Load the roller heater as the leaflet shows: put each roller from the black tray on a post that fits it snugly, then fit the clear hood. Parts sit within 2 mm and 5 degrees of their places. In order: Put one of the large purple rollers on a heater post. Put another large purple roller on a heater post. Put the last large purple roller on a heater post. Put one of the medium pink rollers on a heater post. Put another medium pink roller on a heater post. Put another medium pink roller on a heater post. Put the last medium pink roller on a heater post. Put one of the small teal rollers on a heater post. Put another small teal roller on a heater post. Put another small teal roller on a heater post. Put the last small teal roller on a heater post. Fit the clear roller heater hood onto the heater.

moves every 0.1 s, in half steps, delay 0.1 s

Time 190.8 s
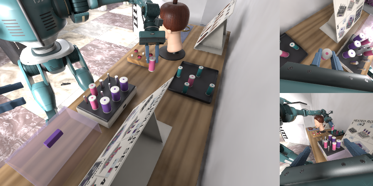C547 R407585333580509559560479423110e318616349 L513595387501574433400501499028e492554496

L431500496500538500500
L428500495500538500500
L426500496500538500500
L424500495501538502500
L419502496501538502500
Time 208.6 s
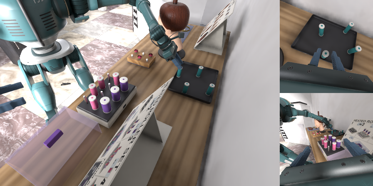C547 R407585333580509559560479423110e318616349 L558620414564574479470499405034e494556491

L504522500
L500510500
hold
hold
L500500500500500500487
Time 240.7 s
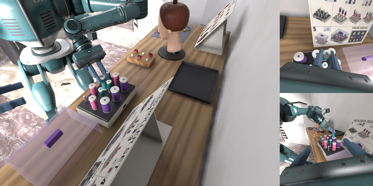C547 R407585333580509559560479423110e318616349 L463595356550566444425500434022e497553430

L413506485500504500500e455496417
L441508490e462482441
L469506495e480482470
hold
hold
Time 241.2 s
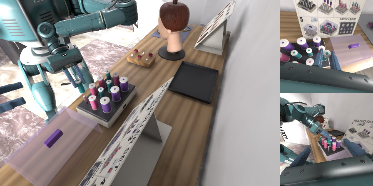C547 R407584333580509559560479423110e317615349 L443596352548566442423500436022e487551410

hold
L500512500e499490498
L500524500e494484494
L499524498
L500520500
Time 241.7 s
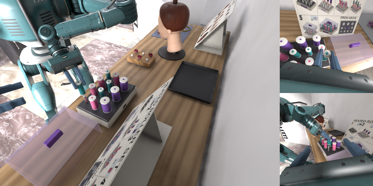C547 R407584333580509559560479423110e317615349 L443599352548566442423500436022e486549410

L501518502
L500516500
L500510500
hold
hold
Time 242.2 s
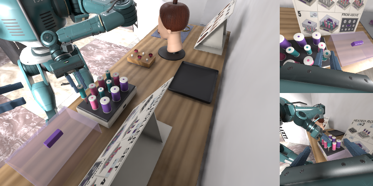C547 R407585333580509559560479423110e317615349 L443603352548566442423500436022e486551409

hold
L500514500
L500530500
L500540500
L498542501
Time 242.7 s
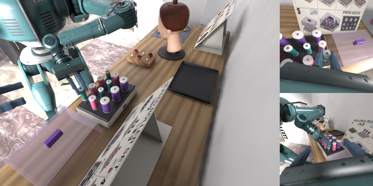C547 R407585333580509559560479423110e317615349 L443608352548566442423500436022e486553409

L498534501
L500522500501500502512
L500510500
L500502500500500500500
hold
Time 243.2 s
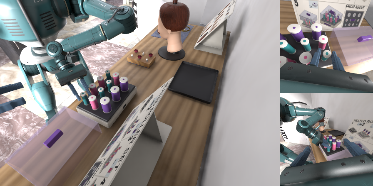C547 R407585333580509559560479423110e317615349 L443614352548567443423499436034e485558409

hold
L500500500
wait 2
R482500501 L496472505e502478499
R461500499500502500500 L491446505500502500503e502464499
R435498498500510500500 L487446482502510499500e500464500
R417500497500520500500 L487464457503520501500e498470501
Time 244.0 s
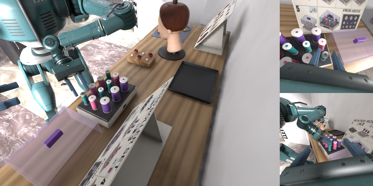C547 R401584333581509558558479422110e314616350 L442607353547567442422500437037e485554409

R407502495500528500500 L485478446503528501500
R412500495500530500500 L487488450502534499500
R432498498500522500500 L489498456503536501500
R452500497500514500500 L490500458503534501500
R476500498 L489500460503534501500
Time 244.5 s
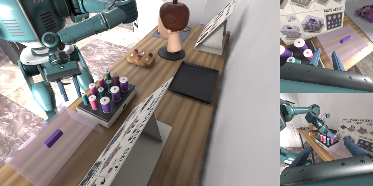C547 R379584332592509538539479411110e294617365 L438603339529568433408501462037e487549411

R493500500 L488500463503536501500
L490502462503536501500
L488502463503534501500e504492507
L487502466503534501500e504484507
L488500467503534501500e498488501
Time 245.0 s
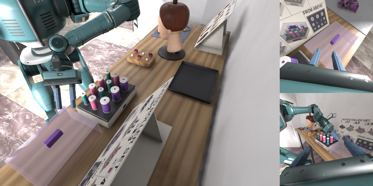C547 R377584332593509537538479410110e292617367 L435603329506571429400502493037e489547414

L489500465503534501500
L489502465504536500500
L489502465504534500500
L487500461503534501500
L487500457503536501500
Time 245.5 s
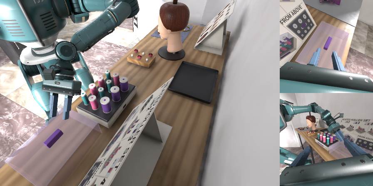C547 R377584332592509537538479410110e292617367 L432603319483573434403501526037e488544412

L489500456503534501500
L489498456501524502500
L490500462500514500500
L495500480500506500500
L499500494500502500500
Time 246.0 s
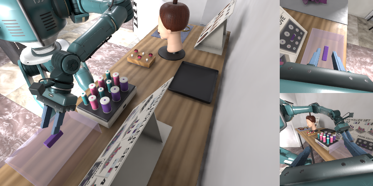C547 R377585332593509537538479410110e292617367 L429603308469574440411500546037e483546406

hold
hold
L499506498
L498512497e494496494
L495524496500498500500e492504491
L494532494e492512491
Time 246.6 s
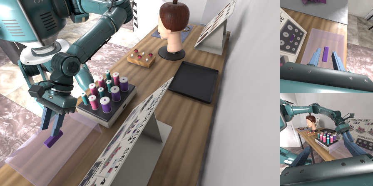C547 R377584332592509537538479410110e292617367 L429604308468574440412500547037e482547405

L495540491
L495540491
L497532495
L500520500
hold
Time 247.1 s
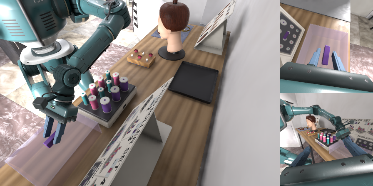C547 R377585332592509537538479410110e292617367 L427614306469574440411500546037e479552402

L500502500
hold
L500500500500500500471
hold
hold
hold
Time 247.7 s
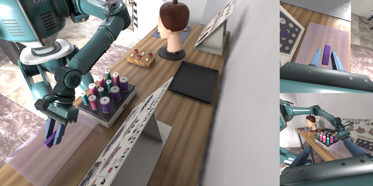C547 R377585332592509537538479410110e292617367 L427615306469574440411500546028e479552402

hold
hold
L500492500
L500476500
L500448500
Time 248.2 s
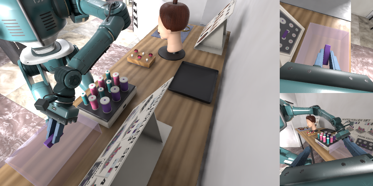C547 R377585332592509537538479410110e292617367 L427615306469574440411500546018e479552402

L501420502
L504402507
L508394514
L517402530
L531422551
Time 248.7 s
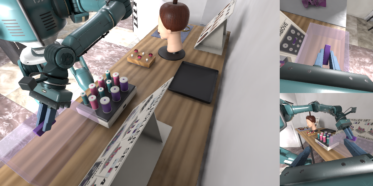C547 R377585332592509537538479410110e292617367 L428594308469574440411500546018e482542405

L541450571e543468572
L542476586e548480583
L539494597e548494592
L533502603e543502595
L530502605e536504599
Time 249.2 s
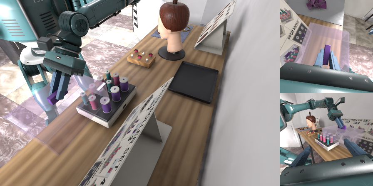C547 R377584332592509537538479410110e292617367 L438582327469574440411500546018e493535425

L532500604500502500500e529508603
L544500597
L560502588
L570508578
L576516569
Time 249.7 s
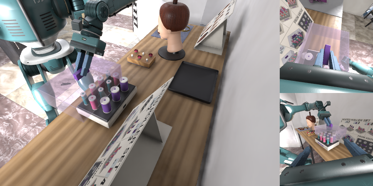C547 R377584332592509537538479410110e292617367 L450582354469574440412501547018e501539454

L561538550
L535570529
L513578511e500520507
L504560502e501506497
L501532502e501504497
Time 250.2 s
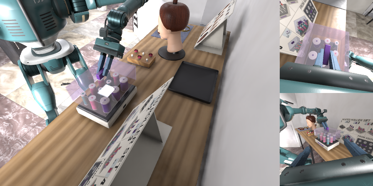C547 R378584332592509537538479410110e292617367 L462595365469574440412501547018e501548470

hold
hold
L500498500
hold
L500504500
L498512501
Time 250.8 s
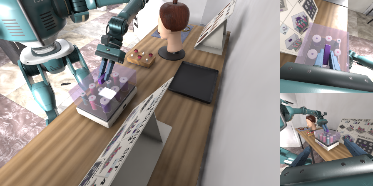C547 R377585332592509537538479410110e292617367 L463600365469574440411501547018e501548469

L498516501
L500516500
L500514500
L500514500
L500510500
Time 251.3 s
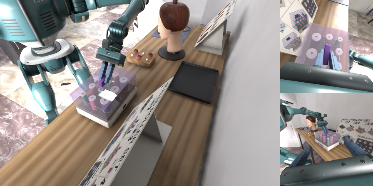C547 R377585332592509537538479410110e292617367 L462604365469574440412501547018e501549469

hold
hold
L500502500500500500518
hold
L500500500
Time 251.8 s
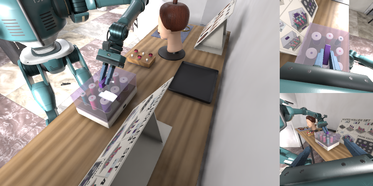C547 R377584332592509537538479410110e292617367 L463605365469574440412501547023e501550468

hold
hold
hold
L501492502
L504478507
L504456516
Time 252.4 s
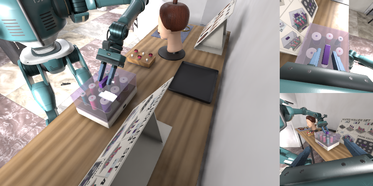C547 R377585332592509537538479410110e292617367 L463604365469574440411501547036e501550468

L505432529
L504422544
L499426556
L496440553
L496458541
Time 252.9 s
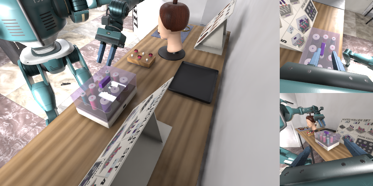C547 R377585332592509537538479410110e292617367 L463586376469574440411501546036e498548481

L498478524
L499492510
hold
hold
hold
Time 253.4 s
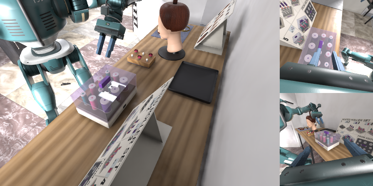C547 R377585332592509537538479410110e292617367 L463581380469574440411501547036e496549486

L500500500
hold
hold
hold
hold
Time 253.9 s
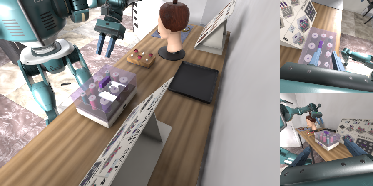C547 R377585332592509537538479410110e292617367 L463581380469574440412501547036e496549486

done
